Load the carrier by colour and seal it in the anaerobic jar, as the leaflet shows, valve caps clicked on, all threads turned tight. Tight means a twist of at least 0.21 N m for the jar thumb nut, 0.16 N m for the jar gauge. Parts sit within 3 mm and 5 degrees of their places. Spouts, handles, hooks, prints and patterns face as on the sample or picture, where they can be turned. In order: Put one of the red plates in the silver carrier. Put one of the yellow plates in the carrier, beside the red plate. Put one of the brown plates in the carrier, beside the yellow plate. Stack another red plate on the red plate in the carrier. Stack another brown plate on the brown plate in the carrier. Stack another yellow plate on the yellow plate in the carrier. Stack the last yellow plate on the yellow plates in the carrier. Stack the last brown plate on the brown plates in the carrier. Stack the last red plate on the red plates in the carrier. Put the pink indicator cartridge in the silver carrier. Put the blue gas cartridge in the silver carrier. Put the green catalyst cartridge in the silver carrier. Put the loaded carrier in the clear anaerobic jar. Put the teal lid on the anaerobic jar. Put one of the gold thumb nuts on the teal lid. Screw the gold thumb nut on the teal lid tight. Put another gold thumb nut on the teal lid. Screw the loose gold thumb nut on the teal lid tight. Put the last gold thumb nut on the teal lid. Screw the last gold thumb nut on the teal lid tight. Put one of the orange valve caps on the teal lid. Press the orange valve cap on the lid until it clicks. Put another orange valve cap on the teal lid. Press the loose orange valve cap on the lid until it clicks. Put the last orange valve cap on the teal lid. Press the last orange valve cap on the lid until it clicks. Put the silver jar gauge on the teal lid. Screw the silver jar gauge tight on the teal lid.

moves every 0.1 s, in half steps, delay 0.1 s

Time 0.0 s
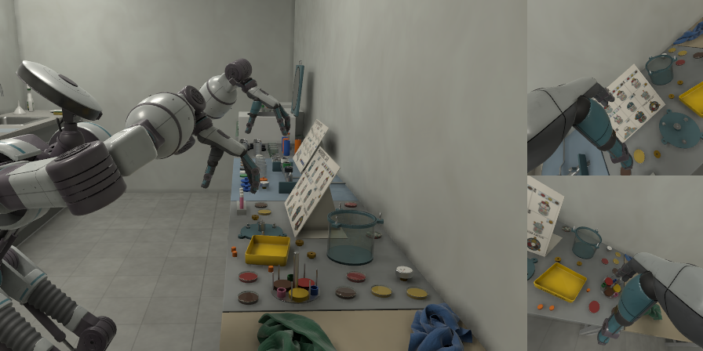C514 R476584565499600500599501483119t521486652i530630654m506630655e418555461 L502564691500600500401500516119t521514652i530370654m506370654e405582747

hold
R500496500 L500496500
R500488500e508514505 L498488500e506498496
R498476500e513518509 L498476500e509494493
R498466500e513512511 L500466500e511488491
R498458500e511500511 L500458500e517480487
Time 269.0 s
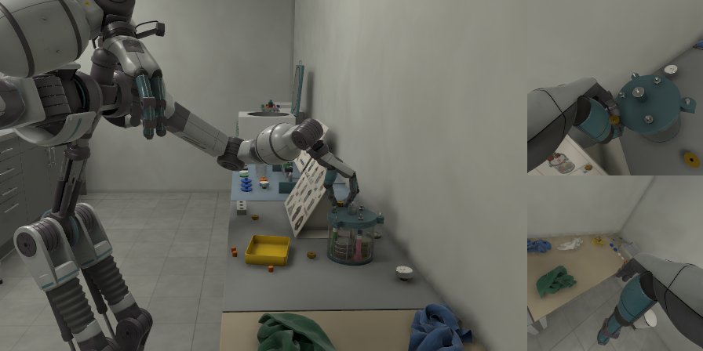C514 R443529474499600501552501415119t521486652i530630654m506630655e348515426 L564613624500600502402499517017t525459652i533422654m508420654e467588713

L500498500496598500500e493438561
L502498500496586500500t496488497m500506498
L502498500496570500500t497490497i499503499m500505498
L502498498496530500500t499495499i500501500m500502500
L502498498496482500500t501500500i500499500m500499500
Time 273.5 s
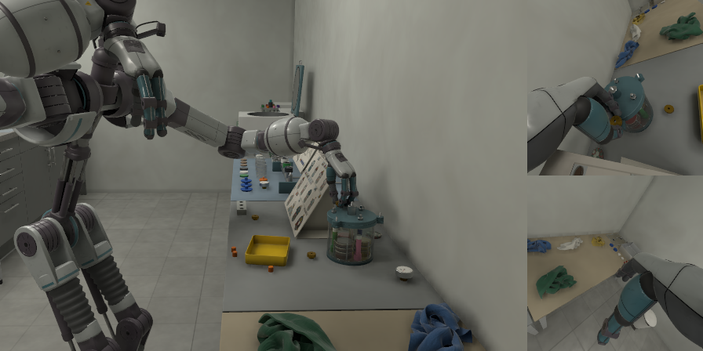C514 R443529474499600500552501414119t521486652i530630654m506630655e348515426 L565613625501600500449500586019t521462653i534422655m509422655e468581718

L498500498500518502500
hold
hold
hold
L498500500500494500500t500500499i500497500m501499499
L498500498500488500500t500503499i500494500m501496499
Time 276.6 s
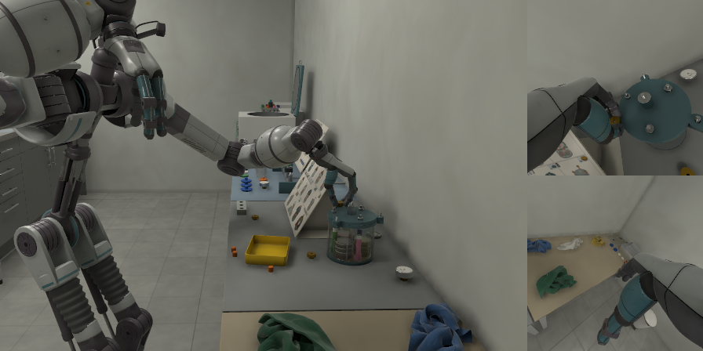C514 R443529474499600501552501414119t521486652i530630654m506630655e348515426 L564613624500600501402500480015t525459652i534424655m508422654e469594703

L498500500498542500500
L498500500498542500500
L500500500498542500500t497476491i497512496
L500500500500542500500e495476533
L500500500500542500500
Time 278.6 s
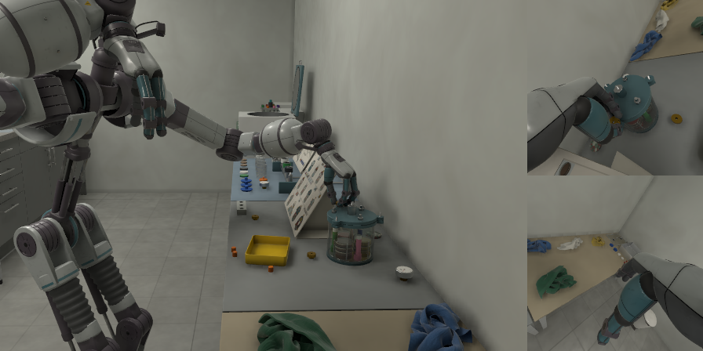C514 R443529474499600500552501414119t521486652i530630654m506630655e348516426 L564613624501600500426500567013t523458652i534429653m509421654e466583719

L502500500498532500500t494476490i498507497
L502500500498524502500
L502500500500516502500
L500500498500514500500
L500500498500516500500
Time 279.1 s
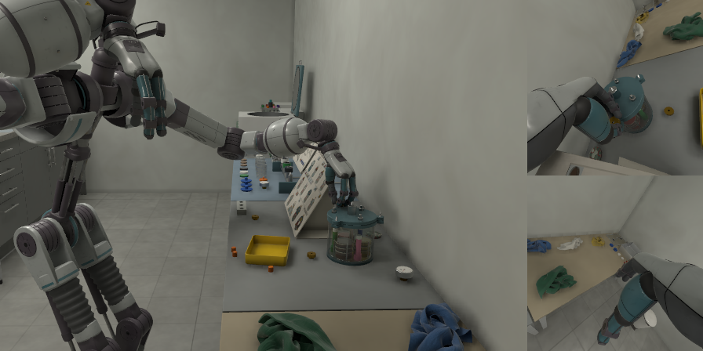C514 R443529474499600500552501414119t521486652i530630654m506630655e348516426 L564613624500600500440500580013t523458652i533429653m509421654e467582718

L502500498500516500500
L502500498
hold
hold
L500500500500500500500
hold
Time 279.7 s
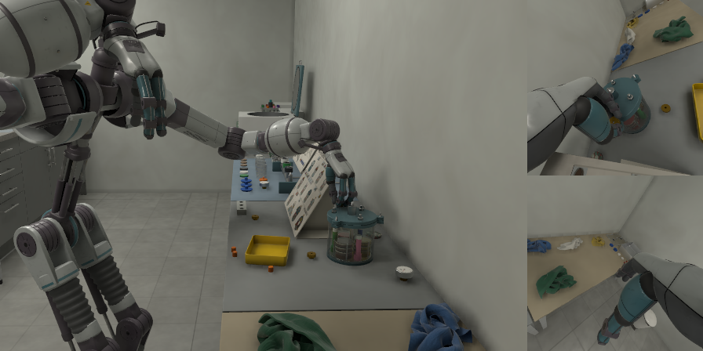C514 R443529474499600500552501414119t521486652i530630654m506630655e348516426 L564613624501600500447500585013t523458652i533429653m509421654e468582718

hold
hold
L500500500500500500500t493476490i499506498m500514494
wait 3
Lt495481493i499505498m500512495
Lt497493498i499502500m500505499
Lt500501500i500499500m500500501
Lm500499500
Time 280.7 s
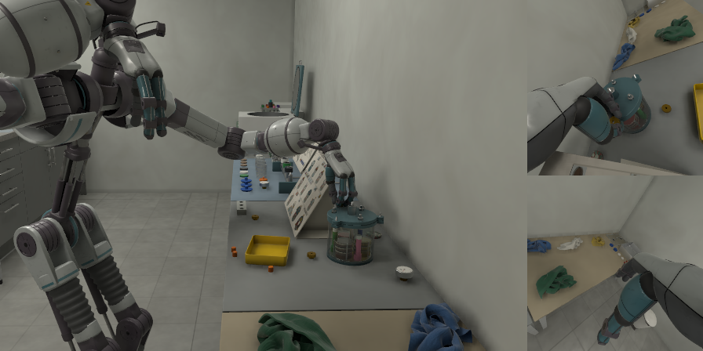C514 R443529474499600500552501414119t521486652i530630654m506630655e348516426 L564613624501600500446501584015t523459652i534428654m509420655e468582718

hold
Lt499500500i500499500m500499499
Lt499502500i500497500m500498500
Lt498507500i500491500m500495499
Lt498509501i500490501m500494500
Lt498506501i500493501m500497500
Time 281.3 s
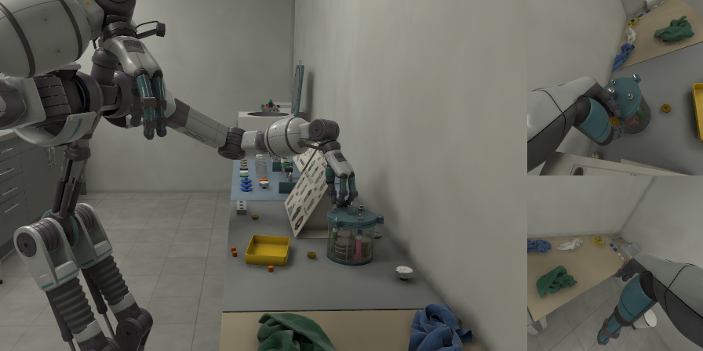C514 R443529474499600500552501414119t521486652i530630654m506630655e348516426 L564613624501600500447501585026t523464652i534421653m509415654e468582718

Li500497501m500501500
Lm500503500
hold
hold
L502500500500488502500t500499500
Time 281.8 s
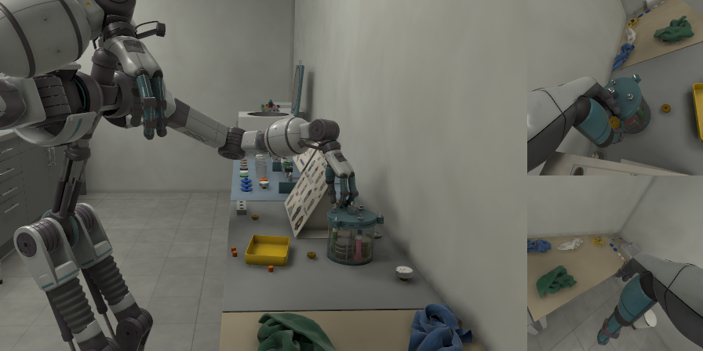C514 R443529474499600500552501414119t521486652i530630654m506630655e348516426 L564613624501600500447501585032t521469653i534416654m509415654e468582718

L506500498500468504500t500495499i500501500m500501500
L506500498500446502500t500499500
L504500498500428500500
L502500498500420500500
L500498498500422498500t500499500i500501500m501501500
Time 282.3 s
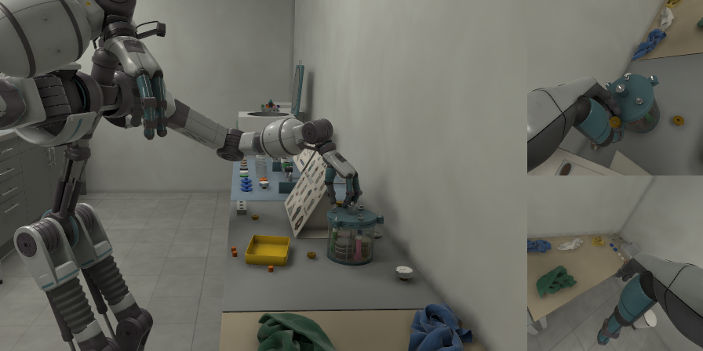C514 R443529474499600500552501414119t521486652i530630654m506630655e348516426 L565613624499600500413499550030t521467653i534417654m509416654e466585717

L500498498500434498500t500495500i500504500m501505500
L500500498500452498500i500504500m500505500
L502500500502474500500t500499500i499500500m500501500
L500500500502490500500t501493498i499502499m499502499
L500500500t502485495i499506498m500506497
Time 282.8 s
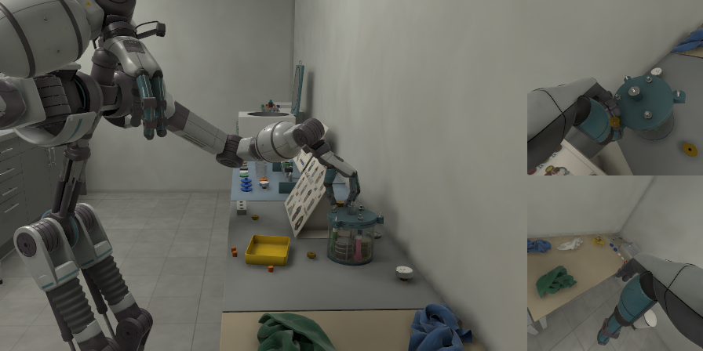C514 R443529474499600500552501414119t521486652i530630654m506630655e348516426 L565613624500600499401500516024t521464653i533420654m509420654e467589713

Lt502481495i499508498m499508497
L502500500500504500500t502477492i499509497m499510496
L502500500500516500500t502474491i499510497m499511495
L502500500500532500500t502473490i499510497m500513495
L502498502500540500500
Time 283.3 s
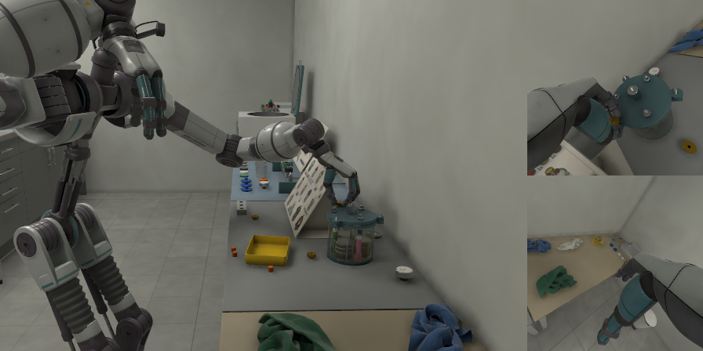C514 R443529474499600501552501414119t521486652i530630654m506630655e348516426 L565613624500600500403500526016t523460652i533426653m508422653e466588714

L502498502500542500500
L502498500500542500500
L502500498500542500500t498474490
L502500498498542500500
L500498498498542500500t495474490m500510496
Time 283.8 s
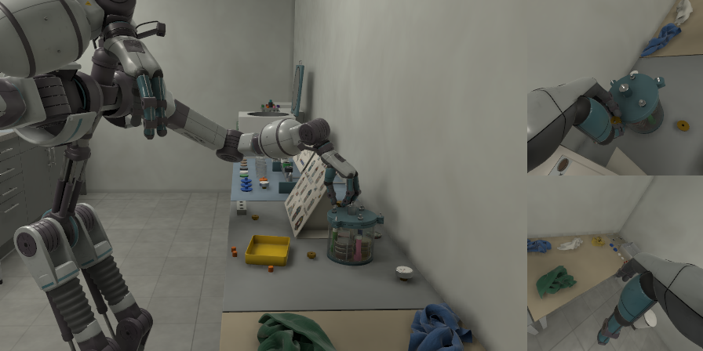C514 R443529474499600500552501415119t521486652i530630654m506630655e348516426 L565613624499600500418499558015t528460652i533424653m508424653e466584718

L500498496498528500500
Lt493475490i498511496m500508496
L498498494500504500500
Lt492475491
L500500498500500500500
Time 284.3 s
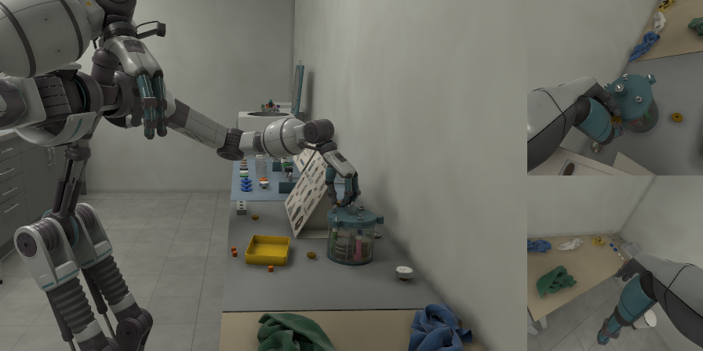C514 R443529474499600500552501414119t521486652i530630654m506630655e348516426 L565613625500600500426500567014t528459652i533423653m508425653e467583718

Lt491475491
hold
hold
L500500500500500500500
Lt492475490
hold
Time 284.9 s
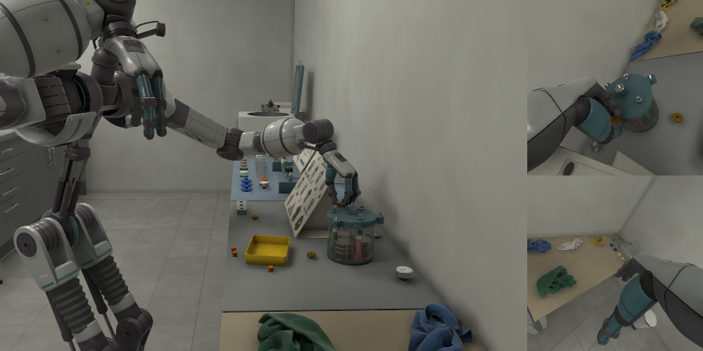C514 R443529474499600500552501414119t521486652i530630654m506630655e348516426 L565613625499600500424500565015t525459652i533423653m508424653e466583719

hold
Lt495478492m500509497
Lt496489496i499506498m501504498
Lt501500500i500501500m501500500
Lt500501500i500499500m500499500
hold
Lt499500500i500499500m500499500
Lt499501500i500499500m500498500
Lt499503500i500496500m500495500
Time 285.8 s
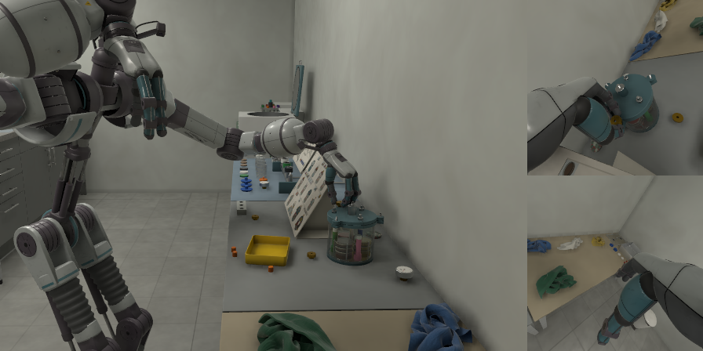C514 R443529474499600500552501414119t521486652i530630654m506630655e348516426 L565613625499600500425500566020t526462653i533420654m507422653e466583719

Lt498504500i500496500m500495500
Lt499502500i500498500m500496500
Lt498503500i500499500m501499500
Lt498503500m501499501
Li500499501
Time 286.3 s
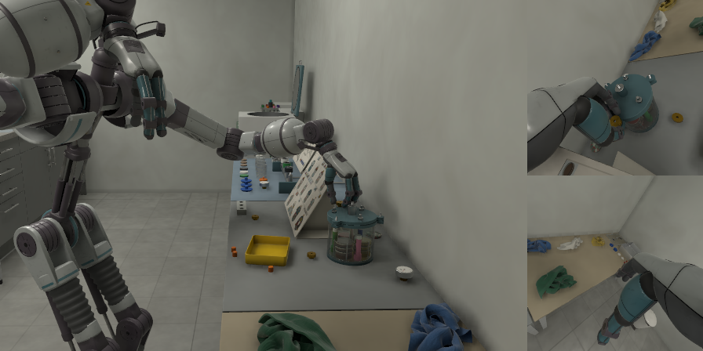C514 R443529474499600500552501414119t521486652i530630654m506630655e348516426 L565613625499600500425500566029t523466653i533417654m508417653e466583719

Lm501499501
Lt499501500
hold
L500490498500504500500
L500476494500506500500
L491456487500508500500
L480444478500512500500t499501500i500499500m500499500
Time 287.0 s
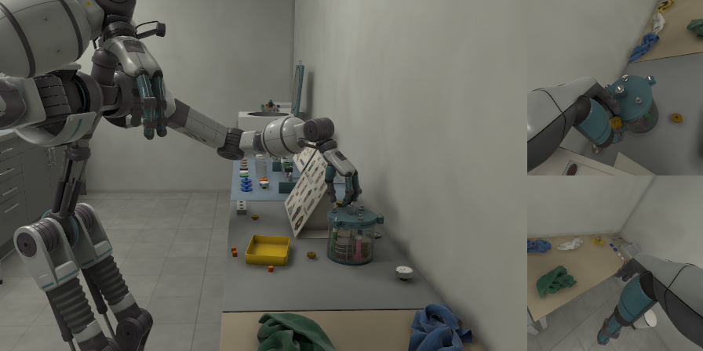C514 R443529474499600500552501414119t521486652i530630654m506630655e348516426 L565610624500600500427500568031t522468653i534416655m509416654e468581718

L465446465500522500500
L452462452500530500500
L443488444500534502500t500501501m500499500
L443508442500536502500
L443532442500536502500t500501500i500499500m500499500
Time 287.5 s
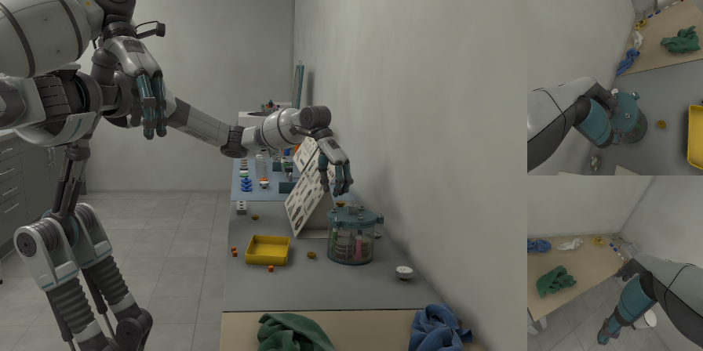C514 R443529474499600500552501414119t521486652i530630654m506630655e348516426 L554601613500600500444500583034t521469653i534415655m509415654e471581715

L445554442500536500500t500499500i500501500m500501500
L452576450500530500500t500501500i500499500m500499500
L461590461498524502500
L472600472498518502500
L485606485500510500500
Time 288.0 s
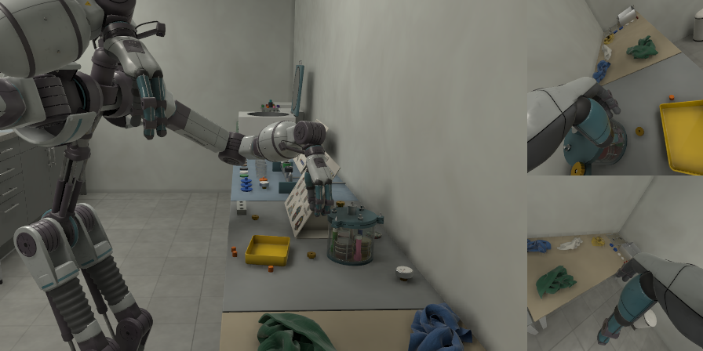C514 R443529474499600500552501414119t521486652i530630654m506630655e348516426 L542618600499600500468500595035t521470653i534414655m509414654e468589711

L493602493500506500500
L496592496
L496570496
L498548496
L498526498
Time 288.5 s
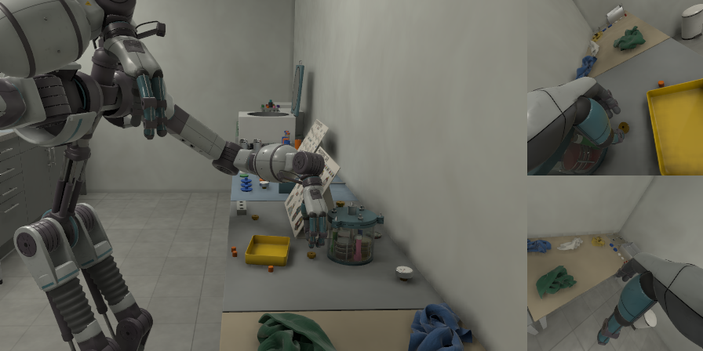C514 R443529474499600500552501414119t521486652i530630654m506630655e348516426 L540641599499600500472499596036t521470653i534414655m509414654e463597709

hold
L500502500
hold
hold
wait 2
L500508502
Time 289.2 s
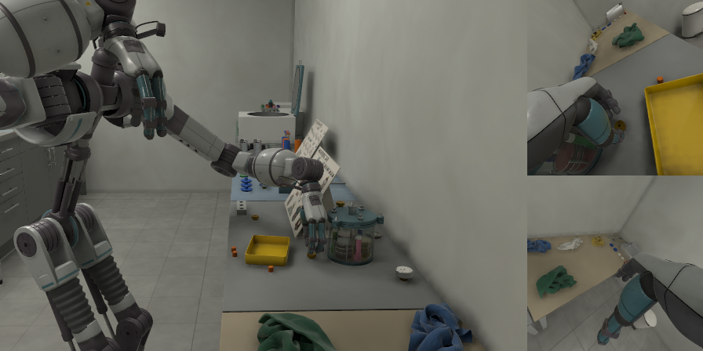C514 R443529474499600500552501414119t521486652i530630654m506630655e348516426 L540643598499600500472499596036t521470653i534414655m509414654e463597708

L500518504
L498528504
L500528502
L500522500
L500516500
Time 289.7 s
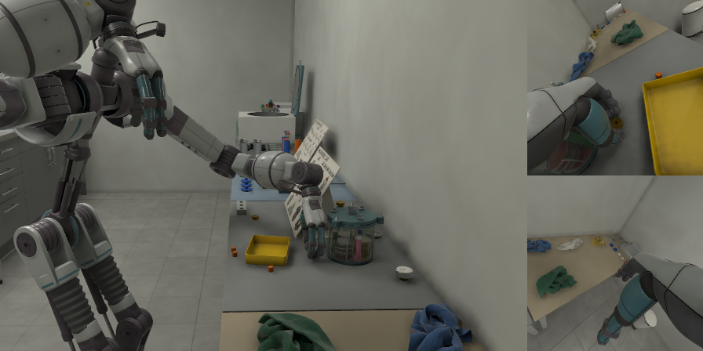C514 R443529474499600500552501414119t521486652i530630654m506630655e348516426 L540648599499600500472499596036t521470653i534414655m509414654e462599708

hold
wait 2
L500500500
L500498500t500497500i500502500m500502500
Lt500494500i500506500m500505500
Lm500505500
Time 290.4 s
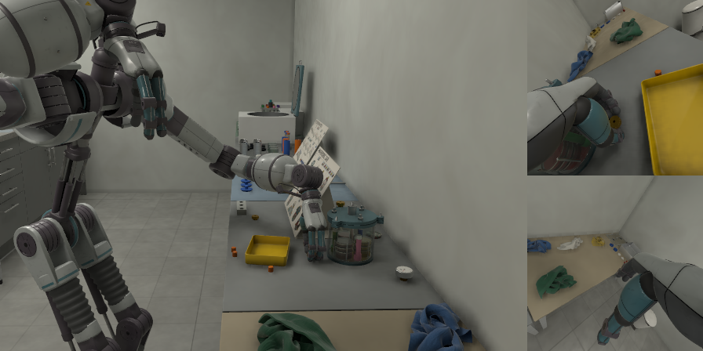C514 R443529474499600500552501414119t521486652i530630654m506630655e348516426 L540649599499600500472499596031t521467653i534416655m509416654e461599708

Lt500495500i500506500m500505500
Lt500495500i500506500m500505500
Li500506500m500505500
Lt500500499i500506500m500501500
Lt500497499i500502499m500502499
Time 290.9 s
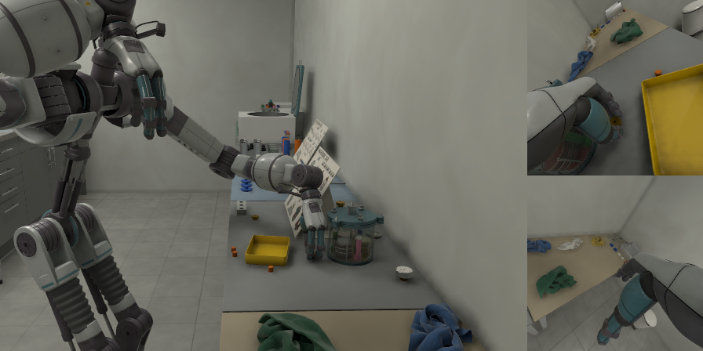C514 R443529474499600500552501414119t521486652i530630654m506630655e348516426 L540649599499600500472499596020t521463654i534424655m509421655e461599708

Lt501490497i499503498m500504498
Lt501486497i499504498m499505498
hold
Lt501489497
Lm500505498
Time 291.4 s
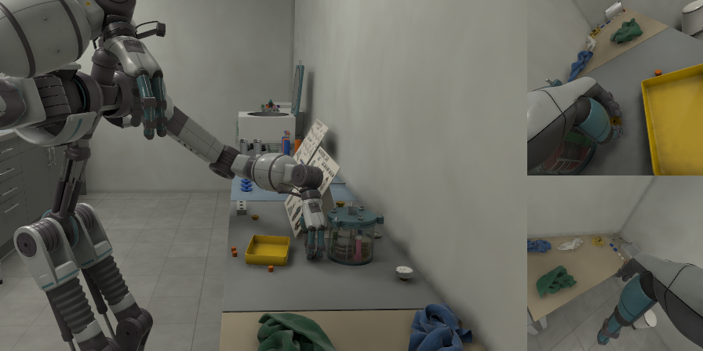C514 R443529474499600500552501414119t521486652i530630654m506630655e348516426 L540649599499600500472499596017t521461653i534424655m508422654e461599708

hold
hold
L500484500
L500466500
L500444500
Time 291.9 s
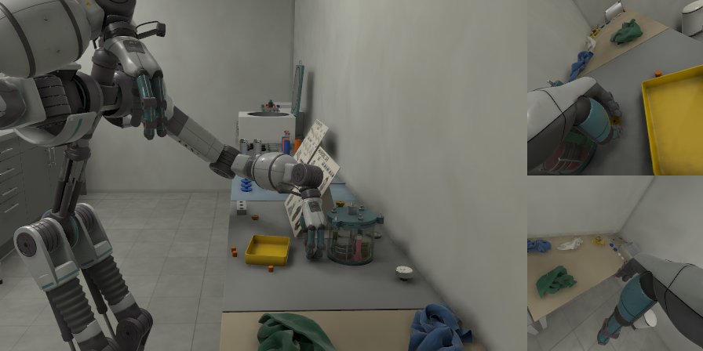C514 R443529474499600500552501414119t521486652i530630654m506630655e348516426 L540646599499600500472499596017t521461653i534424655m509422654e462598709

L500432500
L500422500500502500500
L500420500i499506498m500506498
L502422500500498500500t501488497i499507498e521470506
L506420498500494500500t501486497i499508498m500507498e522470504
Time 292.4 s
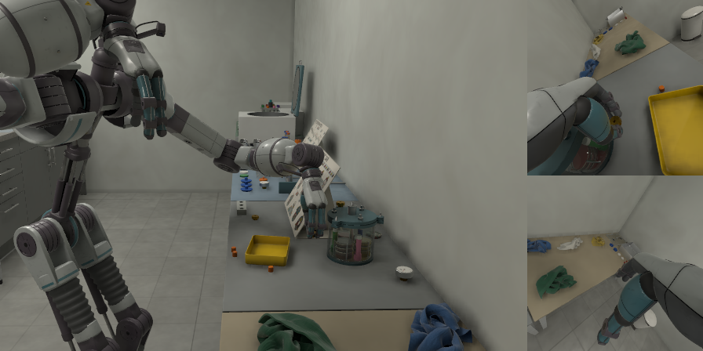C514 R443529474499600500552501414119t521486652i530630654m506630655e348516426 L540627599500600500472500596017t521461653i534424654m509422654e466592710

L513422493500484500500t501486496m500507497
L519430488500474502500
L525440486498466502500
L529454486500464500500
L529462486500464498500
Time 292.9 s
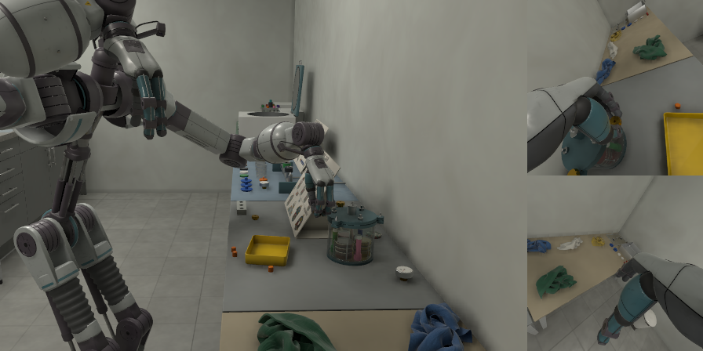C514 R443529474499600500552501414119t521486652i530630654m506630655e348516426 L545611596499600500451499587017t521461653i534425655m509422654e472588708

L529468486500464498500
L529474486500464500500
L529478486500464500500
L529486486500464500500
L527494486500464498500
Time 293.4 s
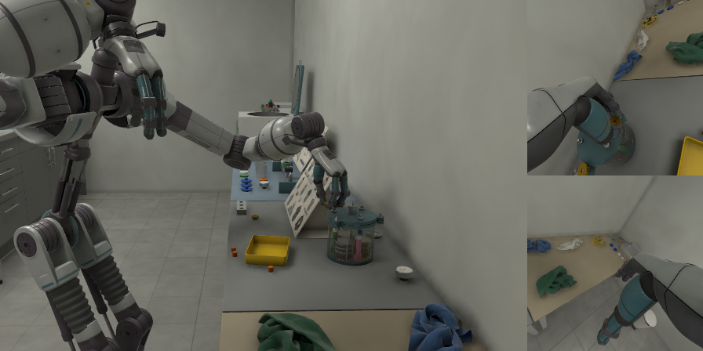C514 R443529474499600500552501414119t521486652i530630654m506630655e348516426 L552605593499600500428499569017t521461653i534425655m509422654e475588702

L529500486500464498500
L527506486502464498500
L525510486502468500500
L519512488500474500500
L512510495
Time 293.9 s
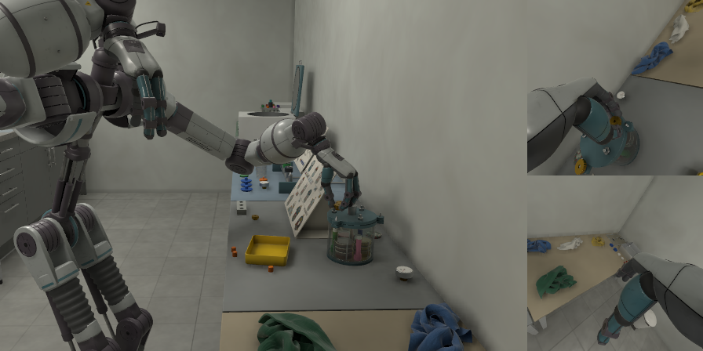C514 R443529474499600500552501414119t521486652i530630654m506630655e348516426 L559606589499600499409499542017t521461653i534425655m509422654e479591692

L502504498502496498500
Lt501488497i498507498m500506498
Lt501490497i498505498m500505498
hold
hold
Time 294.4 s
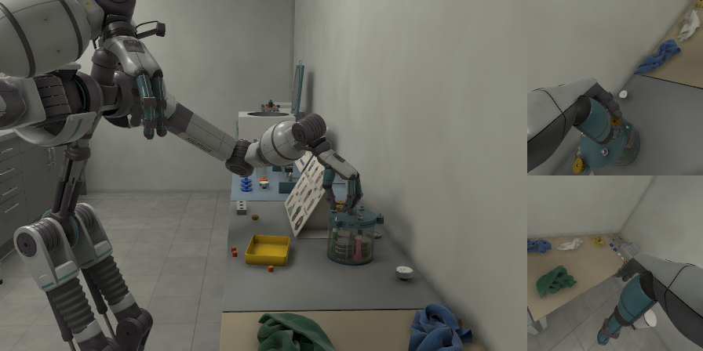C514 R443529474499600500552501414119t521486652i530630654m506630655e348516426 L559606589500600500409500541017t521461653i533425654m509422654e479592691

hold
hold
Le505484512
L500500500e514460527
Li499506498e519442537
Lt501487497i499507498m500506498e521438536
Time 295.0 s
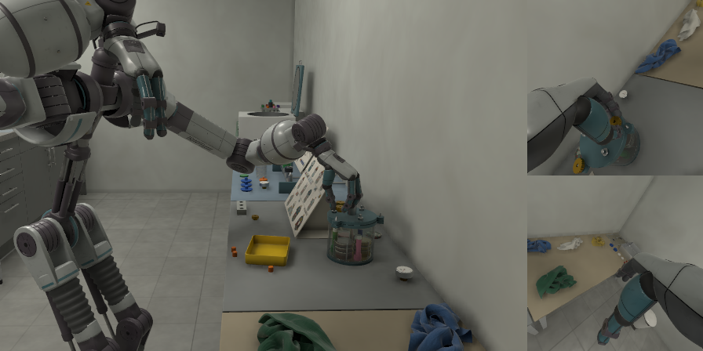C514 R443529474499600500552501414119t521486652i530630654m506630655e348516426 L559606589500600500409500541017t521461653i533425654m509422654e481585695

Lt501486496e519438533
Lt501485496i499508498m499507498e518438529
Lt501487497i499507498m499506498e516436527
Lt501486496i499508497m499507497e516438523
Lm500507497e516440519
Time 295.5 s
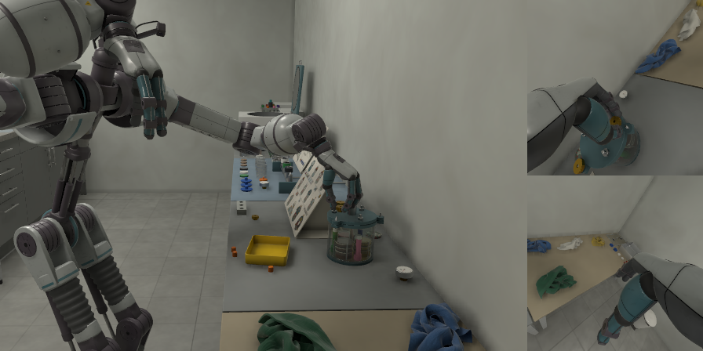C514 R443529474499600500552501414119t521486652i530630654m506630655e348516426 L559607589500600500409500540017t521461653i534425655m509422655e486569702

Le513440517
Li498507498e513440515
Le513438513
Le513442509
Lt502487497i499507498m500506498e513442507
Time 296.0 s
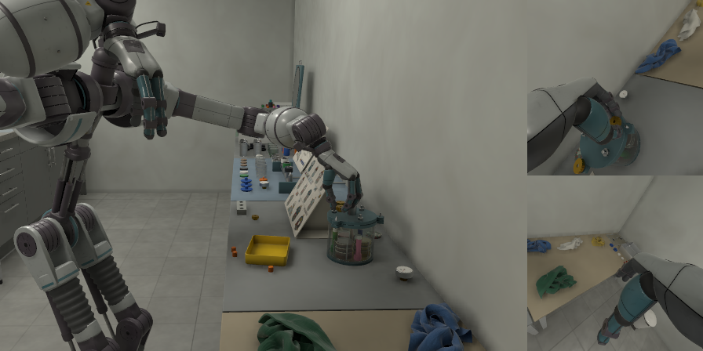C514 R443529474499600500552501414119t521486652i530630654m506630655e348516426 L559607589500600500408500540017t521461653i534425654m509422654e490554706

L500498500t502486496e510442505
Le510442503
Lt501487497e510440501
Lt501486496i498508498m500507497e510442497
Lt501487497i498507498e508444497
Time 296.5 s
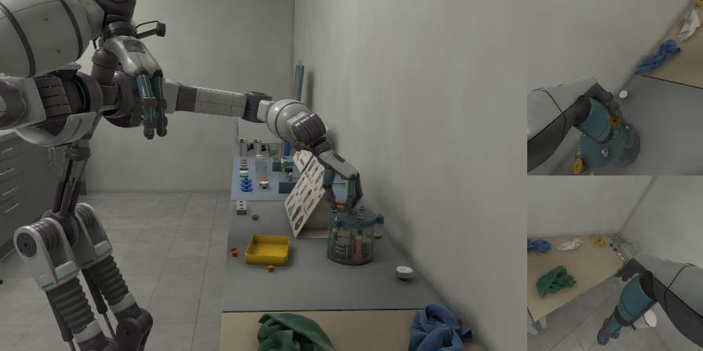C514 R443529474499600500552501414119t521486652i530630654m506630655e348516426 L559607589500600500408500540017t521461653i534425654m509422654e492539706

Lt502485495e506458498
Lt501488497m500506498
Lt501490497i499505498m500504498
hold
hold
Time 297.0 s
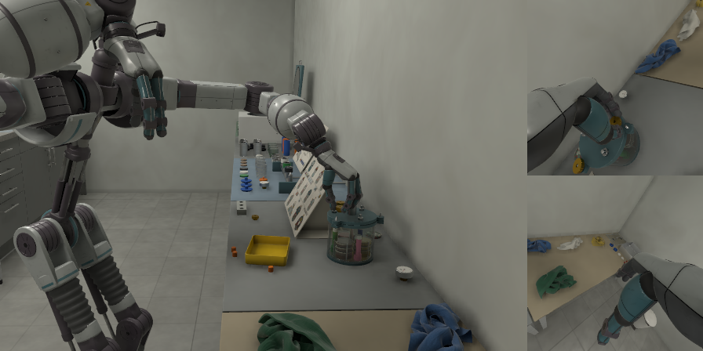C514 R443529474499600500552501414119t521486652i530630654m506630655e348516426 L559606589500600500408500540017t521461653i533425654m509422654e493534706

hold
L498502498
L496504496
L494506497
L494506497
L494506497
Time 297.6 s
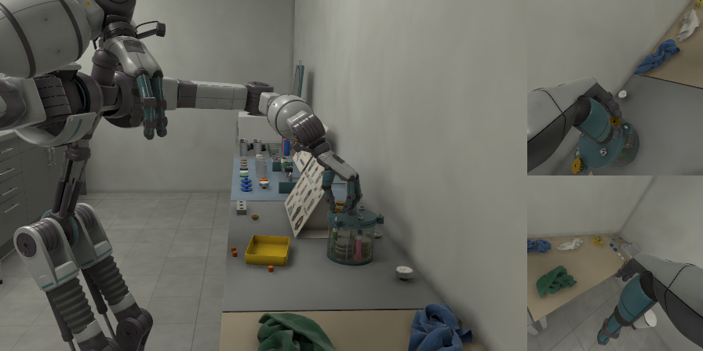C514 R443529474499600500552501414119t521486652i530630654m506630655e348516426 L559607589500600500408500540018t521461653i534425654m509422654e493534706

L492506495
L492506495
L494506495
L496508496
L498508498
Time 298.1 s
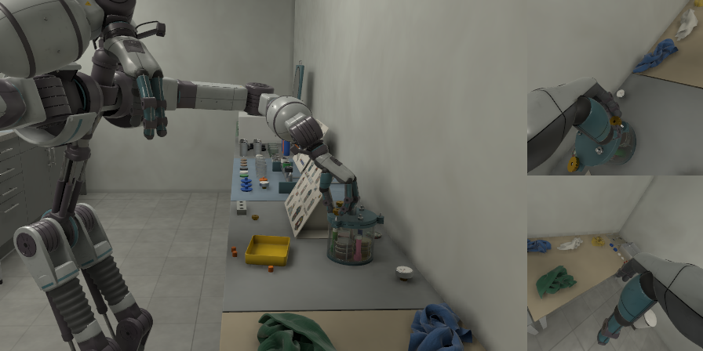C514 R443529474499600500552501414119t521486652i530630654m506630655e348516426 L557609587499600500408500540018t521461653i534425654m509422654e493535705

L500510500
L500510500
L500510500
L500510500
L500510500
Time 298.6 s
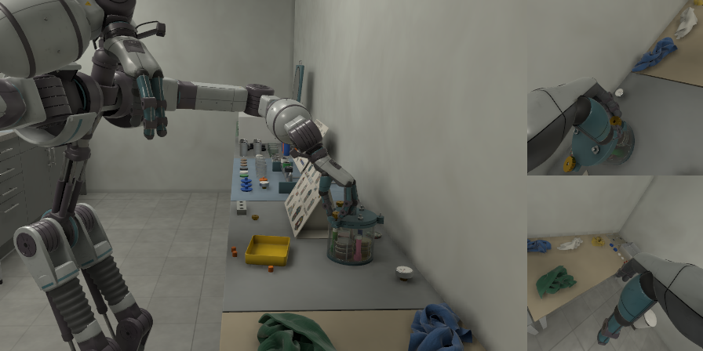C514 R443529474499600500552501414119t521486652i530630654m506630655e348516426 L557611587500600500408500540018t521461653i534425654m509422654e493537705

L500512500
L500508500
Lt502489497
L500506502t502487497i499507498m499506498
Lt502486496
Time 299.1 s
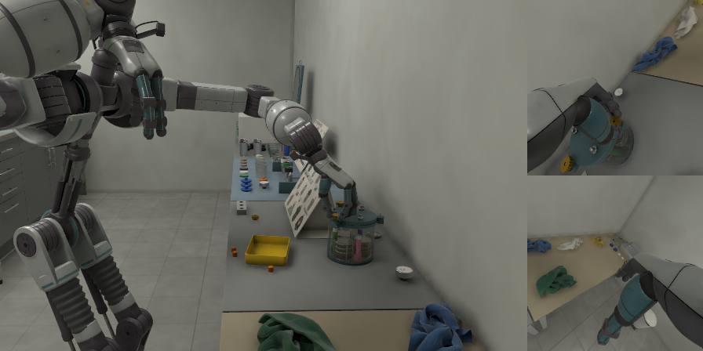C514 R443529474499600500552501414119t521486652i530630654m506630655e348516426 L557613587500600500409500540017t521461653i534425654m509422654e493537705

Lt502485496i499508498m500507498
L500506500500506500500
L502508500500518500500e497492506
L502508500500530500500
L500508500500540500500
L500510500502550502500t500492498i499504499m500503499e497480508
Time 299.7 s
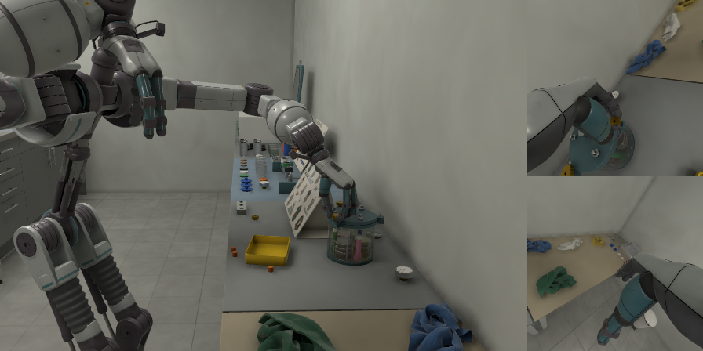C514 R443529474499600500552501414119t521486652i530630654m506630655e348516426 L557613587500600500418500557017t522461653i534426654m509423654e492536707

L500510500502558502500t499500500i500499500m500499500e500472504
L500510502500562502500t500501500e500480502
L500510502500562502500
L502502502498552500500
L500500500498516500500
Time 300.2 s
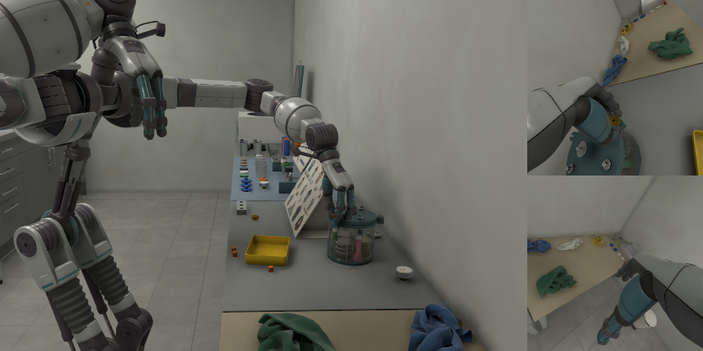C514 R443529474499600500552501414119t521486652i530630654m506630655e348516426 L557614587500600501456499590021t522463653i534424655m509421654e493532707

L500498502498476500500t499503500i500496500m500496500
L500498500500450500500t498505500i500492500m500494500e495512508
L500496498500440500500t499505500i499491500m500494500e491544509
L498498498500436500500t500502500i499496500m500498500e490572503
L502496498500426500500m500501500e493582491
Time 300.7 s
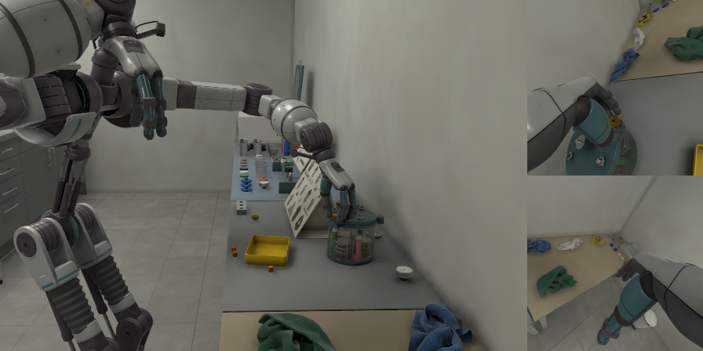C514 R443529474499600501552501414119t521486652i530630654m506630655e348515426 L557613587499600500425499566033t521468653i533415655m509415654e491539708

L500502498500416500500i500501500
L502500498500408498500
L502498496502404498500
L502500496502400498500e534526419
L502500496502400498500t500499500e539510409
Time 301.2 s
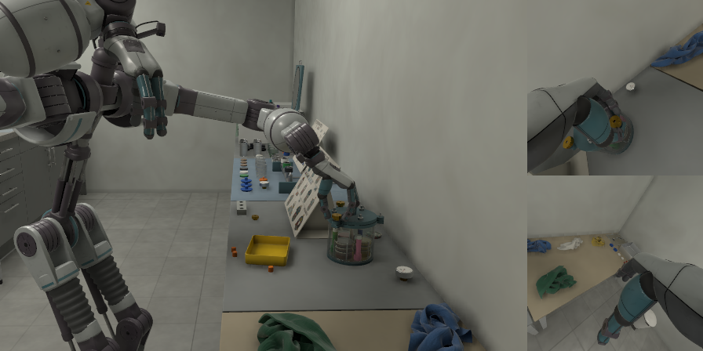C514 R443529474499600500552501414119t521486652i530630654m506630655e348515426 L557613587499600499400499501031t521468653i533416655m509416654e494550700

L502500498504414500500t500496500i500504500m500504500
L500500498504434500500t500495500i500505500e524506430
L500498500504460500500i500505500m500504500
Li500501500m500501500
Lt500492498i500503499m499503499
